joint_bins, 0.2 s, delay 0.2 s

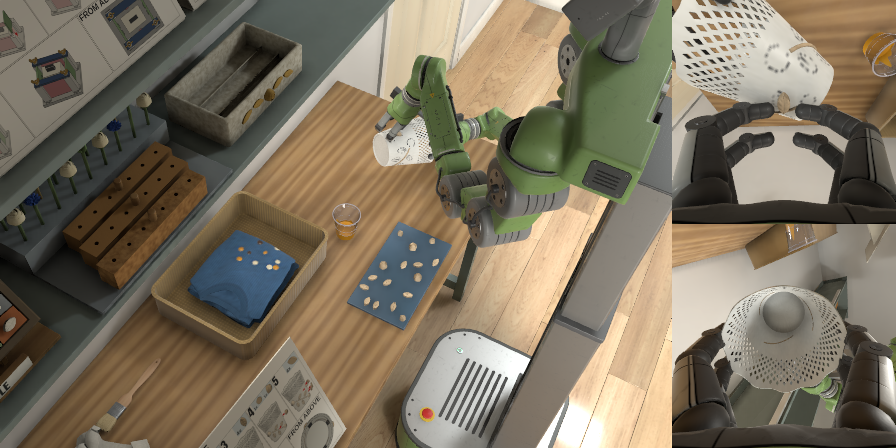R joints 50 -2 22 41 141 -136 -139, 437 -246 161, 57 81 14, -80 51 32, 112, tips 18 -65 147, 18 63 147, -18 63 147, -18 -63 147. L joints -47 17 29 69 30 -119 -13, 500 -183 231, 34 -9 -94, 15 99 -4, 20, tips 18 18 131, 18 -18 131, -18 -18 130, -18 18 131. Torso joints 839. Base. Camera -22 1138 1606, 28 -55 -78, -87 -49 3

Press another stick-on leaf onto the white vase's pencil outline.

128 128 128 128 128 128 128 196 128 128 128 128 128 128 128 128 128 128 128 128 128 128 128 128 128 129 128 19 128 124 128 128 133 128 128 132 128 128 124 128 128 128 128 128
